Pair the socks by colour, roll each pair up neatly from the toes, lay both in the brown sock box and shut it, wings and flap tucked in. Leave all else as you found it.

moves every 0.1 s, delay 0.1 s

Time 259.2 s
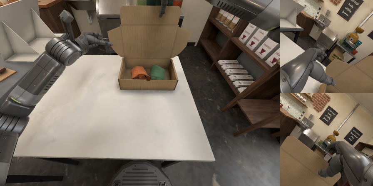C551 R522529388491580559487441579075t515502624i521592625m504592626r488592622l473592608e592524294 L458562380573534559563500422090t515506625i521401625m504401626r487400622l473403606e394582278 E500543

hold
R502498498 L502498499
hold
hold
R501499499
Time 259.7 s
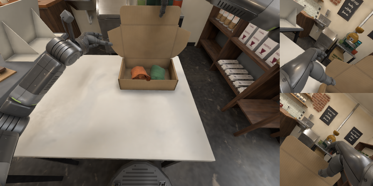C551 R522529388491580559487441579075t515502624i521592625m504592626r488592622l473592608e592524293 L458562380573534559563500422090t515506625i521401625m504401626r487400622l473403606e394582279 E500543

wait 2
R501512502
R501525505
R502533507
R502529507e500514505
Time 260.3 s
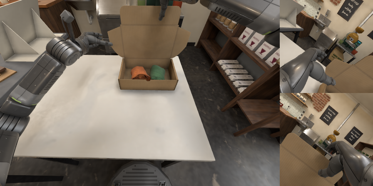C551 R522537390491580559487441579075t515502624i521592625m504592626r488592622l473592608e593529295 L458562380573534559563500422090t515506625i521401625m504401626r487400622l473403606e394583279 E500543

R501524506e501510502
R500519505
R500515506
R500513506501500500500
